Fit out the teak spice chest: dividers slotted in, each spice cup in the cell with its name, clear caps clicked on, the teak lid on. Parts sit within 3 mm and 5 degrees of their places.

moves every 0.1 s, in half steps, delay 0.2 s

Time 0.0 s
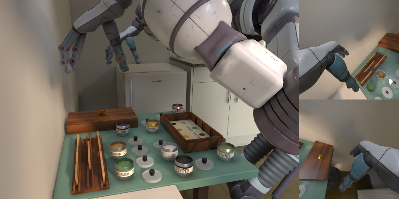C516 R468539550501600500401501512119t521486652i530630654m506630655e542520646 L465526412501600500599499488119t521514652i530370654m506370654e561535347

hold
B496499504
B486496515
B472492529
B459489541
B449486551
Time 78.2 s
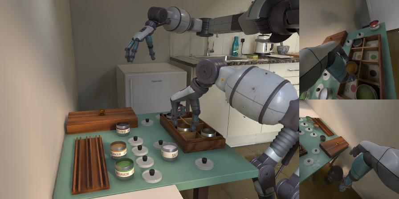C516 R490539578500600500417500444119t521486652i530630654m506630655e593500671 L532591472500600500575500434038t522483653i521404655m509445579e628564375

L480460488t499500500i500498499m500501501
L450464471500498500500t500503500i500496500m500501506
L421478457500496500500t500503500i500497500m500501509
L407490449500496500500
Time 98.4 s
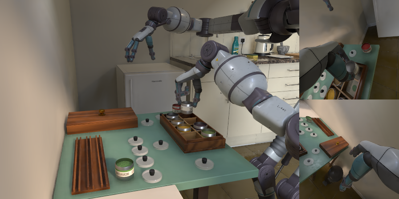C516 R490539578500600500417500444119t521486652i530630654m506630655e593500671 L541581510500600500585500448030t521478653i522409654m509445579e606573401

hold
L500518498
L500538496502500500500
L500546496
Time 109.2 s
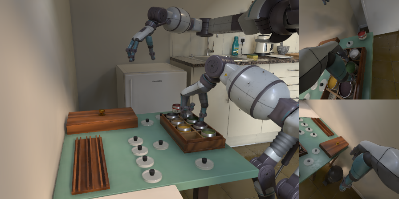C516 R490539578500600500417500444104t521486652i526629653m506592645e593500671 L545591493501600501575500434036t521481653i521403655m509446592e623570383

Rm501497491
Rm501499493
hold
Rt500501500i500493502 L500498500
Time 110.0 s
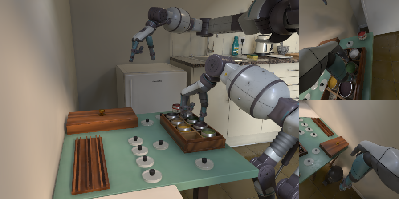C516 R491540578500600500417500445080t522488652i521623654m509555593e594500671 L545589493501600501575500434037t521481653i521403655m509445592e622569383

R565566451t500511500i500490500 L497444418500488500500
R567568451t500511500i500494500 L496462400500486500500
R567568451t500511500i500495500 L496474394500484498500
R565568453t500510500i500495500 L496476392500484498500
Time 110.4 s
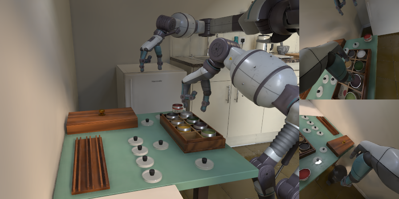C516 R503553569500600501417500445060t522500654i522608655m509554593e597500672 L544575483500600500579500439037t521481653i521403655m509445592e622561376

R565568453t500501500i500497500e496514498 L496478392500484500500
R565568451t500510499i501486499m500500498e490520494 L494478392498484500500
R565566451t499500500i500499500m499500500 L496478392498484500500
R565570453t500503500m500500501 L496476394500484500500
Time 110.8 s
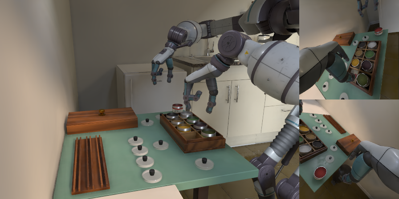C516 R517568559500600501417500445046t522512653i522601654m509554593e597503672 L544570459500600501586500449037t521481653i521403655m509445592e636552363

R557564459 L496476394500484500500
R542556469 L494478392500484500500
R526540482 L494478392500484500500
R510522494 L496476394498484500500e554440469
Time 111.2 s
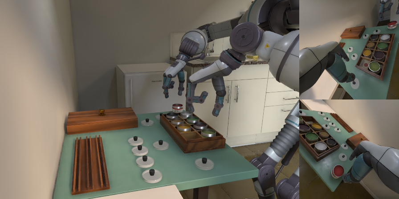C516 R530582549500600500417500445042t522515653i522600654m509554593e594510670 L542565436500600501591500459037t521481653i521403655m509445592e650540353

R502510498 L496476394498484500500
L496478392500484500500
L496476392500484500500
L496476392498484500500
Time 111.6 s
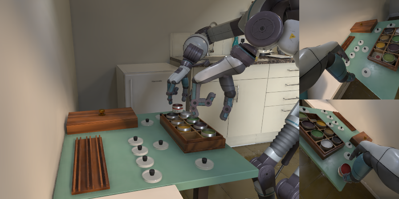C516 R534588546500600500417500445042t522515653i522600654m509555593e594514668 L541560412500600500596500470037t521481653i521403655m509445592e662528346

L496476394500484500500
L496478396500486500500
L495482414498488500500
L497488438498490500500
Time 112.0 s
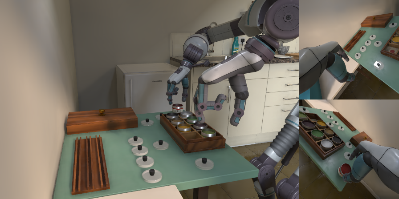C516 R534588546500600500417500445042t522515653i522600654m509555593e594514668 L540555389500600501598500482037t521481653i521403655m509445592e671518343

L499492466
hold
L500500498
hold
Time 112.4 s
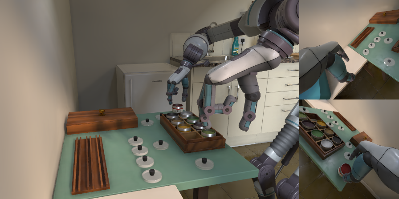C516 R534588546500600500417500444042t522515653i522600654m509555593e594514668 L540552375500600501599500489037t521481653i521403655m509445592e674513342

hold
R502512504
R502528508i500499500
R502532508t500504500i500496500
R502526504498500500500t500505500i500495500
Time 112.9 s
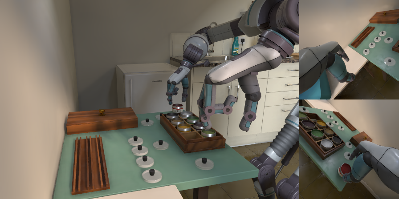C516 R534589546500600500417500444042t522515653i522600654m509555593e594514669 L540552374500600500599500489037t521481653i521403655m509445592e674513342

R502514500i500495500
Rt499504500i500495500
Rt499504500i500495500
Rt500504500i501495500
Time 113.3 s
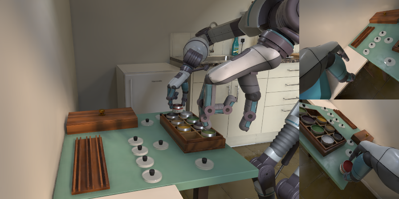C516 R534594547500600500417500445035t522519653i522595654m509555593e595516669 L540552374500600500599500489037t521481653i521403655m509445592e674513342

Rt501500500i500499500
Rt501504499i501496499m500500499
Rt501508499i501493499m500499496
Rt500510499i501491499
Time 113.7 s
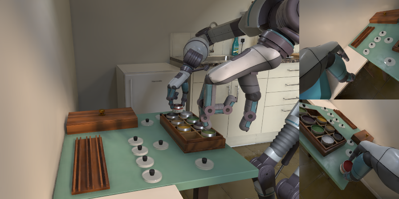C516 R534594547500600500417500445032t521521654i522592655m509555593e595516669 L540552374500600500599500489037t521481653i521403655m509445592e674513342

R500498500m500500496
R500478500t500510499i501490499m500500496
R500452498m500500496
R500432486m500500496
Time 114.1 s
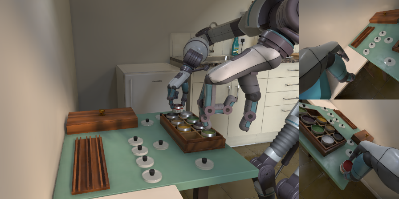C516 R535594547500600500417500445030t521523653i522591655m509554589e595516669 L540552374500600500599500489037t521481653i521403655m509445592e674513342

R499422468e472494488 L500500500
R501440440502492500500m500500496
R501468412502484500500
R502490396500482498500m500500497
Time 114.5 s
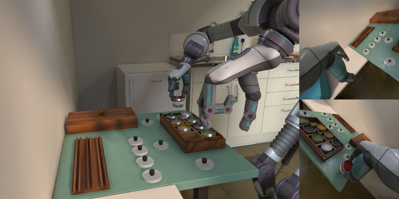C516 R535581544500600499417499445030t521523653i522591655m509554584e593513668 L540551374500600500599500489037t521481653i521403655m509445592e674513342

R500496394500484500500m500501498
R502498396500486500500e421562415
R504498396500486500500e425552411
R502498396500486502500e431548409
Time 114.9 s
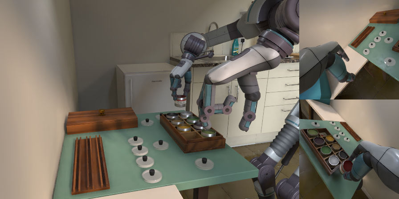C516 R535577523500600500424500435030t521523653i522591655m509554580e576527654 L539552374500600500599500489037t521481653i521403655m509445592e674514342

R502500396500486502500e435544405
R502500396500486500500e440540403
R504500396498486500500e448534401
R502498396498486500500e452526401
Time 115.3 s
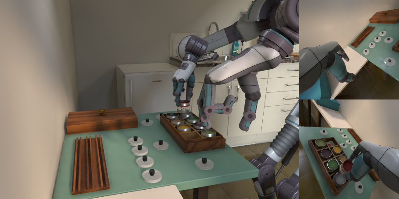C516 R535577501500600500431500427030t521523653i522591655m509555580e561538634 L540552374500600500599500489037t521481653i521403655m509445592e674514342

R504498396500486500500e454522401
R502498396500484502500e460518401
R502502398498484502500e465514405
R501506410498486500500
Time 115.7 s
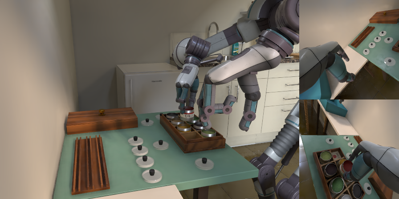C516 R536577478501600501439501421030t521523653i522591655m509555580e549544612 L540552374500600500599500489037t521481653i521403655m509445592e674514342

R503512426498490500500
R501512456
R500514484
hold
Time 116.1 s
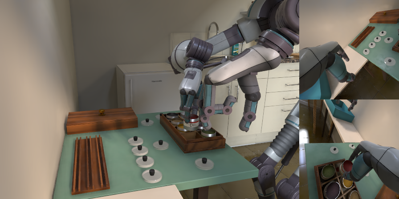C516 R536578458501600501448501415030t521523653i522591655m509555580e543547593 L540552374500600500599500489037t521481653i521403655m509445592e674514342

hold
hold
hold
hold
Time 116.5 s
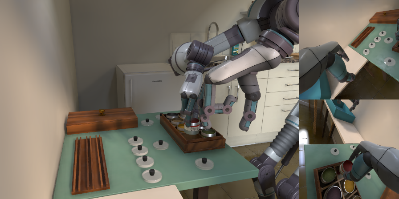C516 R536580456500600500448500414030t521523653i522591655m509555580e544548591 L540551374500600500599500489037t521481653i521403655m509445592e674514342

R500500500
hold
hold
R500518498
R500538498
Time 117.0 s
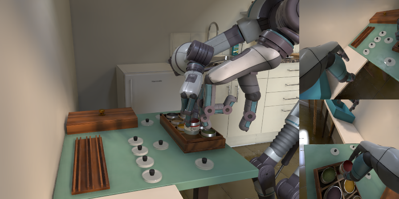C516 R536580456500600500448500415030t521523653i522591655m509555580e544548591 L540552374500600500599500489037t521481653i521403655m509445592e674514342

R500546498500500498500
R498542500t501508499i501492499m500501499
R500532500t500503500i500497500m500500499
R500520502t500499500i500501500m500499500e504502504
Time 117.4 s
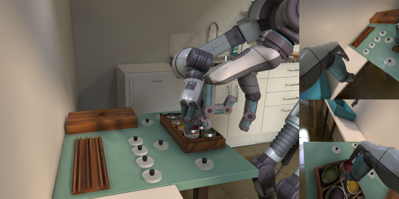C516 R536588455501600500448500415030t521523653i522591655m509555579e546551592 L540552374500600500599500489037t521481653i521403655m509445592e674514342

R500508500m500499501
Rt500499500i500501500
R500498500i500502500
R500494500t500497500i499504500
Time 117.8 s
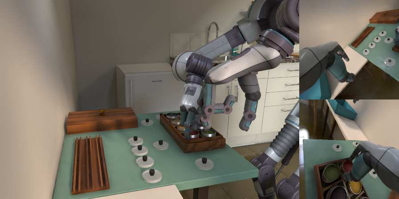C516 R536592455501600500448500414032t521520653i522592655m509555579e547553592 L540551374500600500599500489037t521481653i521403655m509445592e674513342

Rt500497500i499505500
hold
Rt501500500i500503500
Rt500501500
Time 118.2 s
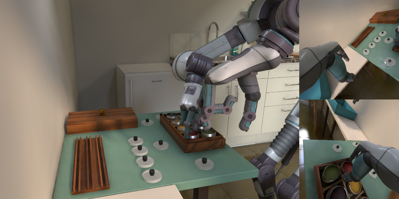C516 R536591455501600500448500414037t521518654i521596655m509555580e547552592 L540552374500600500599500489037t521481653i521403655m509445592e674513342

R498496500
R498478500
R494460500t500502500i500499500m500500513
R468456501500508500500t500506500i500494500
R440466501500516500500t501509500i501491500
